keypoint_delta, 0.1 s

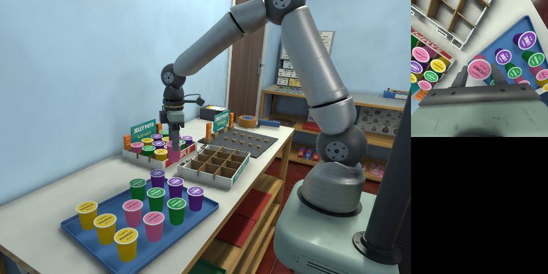R -93 340 826, 0 100 0, 30 0 -96, 53. Base. Camera 1262, 1 35 94, 100 -4 0

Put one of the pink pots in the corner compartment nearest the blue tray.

R540501542501500487499500513 B500500500
